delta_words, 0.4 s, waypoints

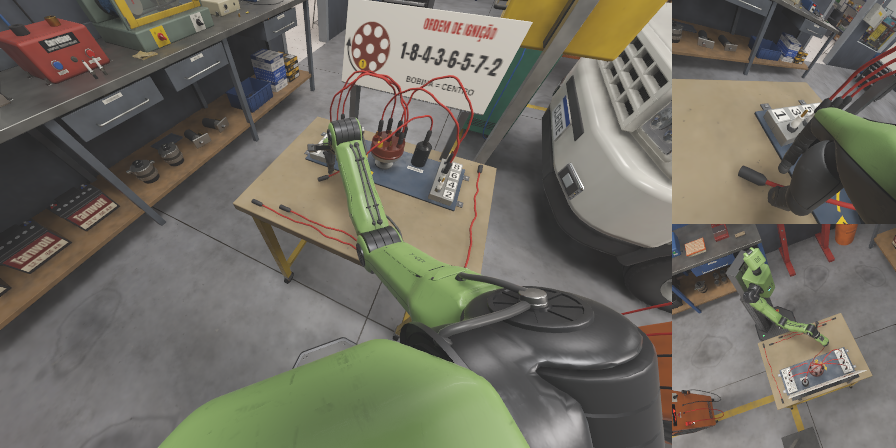R -21 518 580, -5 100 0, -16 -1 99, 9, tips 15 30 125, 16 64 125, 6 43 74, -10 40 66. Base. Head -18 56. Camera 599, 0 83 56, 100 0 0

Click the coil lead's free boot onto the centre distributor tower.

R left 6 down 20 away 19 tipaway 0 open 1t500500500i500500500m500500500r500500500 B500500500
